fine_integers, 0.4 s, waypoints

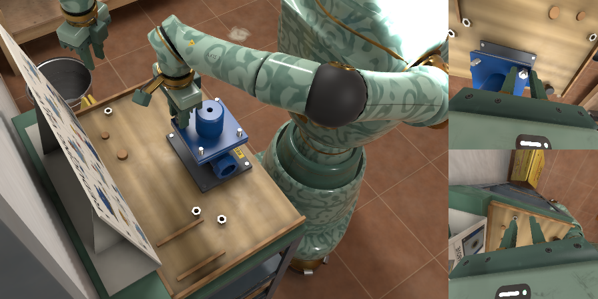R 565 -271 146, -1 -1 -100, -87 -49 1, 27. L 480 -48 130, 0 0 -100, -1 -100 0, 27. Base. Camera 742 456 898, -33 -42 -84, -83 55 4
56494,-27132,14612,27057,-15728,-48,2658,48040,-4827,13030,-31376,113,-31,2734,0,0,0

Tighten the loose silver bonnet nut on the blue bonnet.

56455,-27097,14718,27116,-15700,-38,2658,48091,-4790,13113,-31089,-4163,27,34,-20,-19,4
